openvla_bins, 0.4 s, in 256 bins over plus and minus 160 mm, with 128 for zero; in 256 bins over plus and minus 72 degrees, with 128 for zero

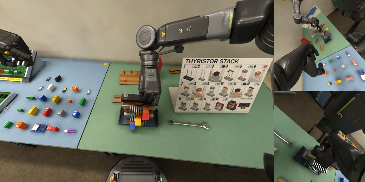R 62 31 442, 0 62 79, 4 79 -62, 4, tips 17 33 106, 19 60 106, 7 45 63, -10 43 56, -22 42 51. L -401 -85 380, 0 62 79, -100 0 0, 17, tips 17 -25 106, 17 -69 108, 6 -44 74, -10 -40 66, -21 -39 60. Base. Head 0 48. Camera 564, 0 -62 -79

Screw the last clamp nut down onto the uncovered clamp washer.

129 127 129 128 180 194 0 128 128 128 128 128 128 128 128 128 128 128 128 128 128 128 128 128 128 128 128 128 45 128 128 128 128 128 128 128 128 128 128 128 128 128 128 128 128 128 128 128 128
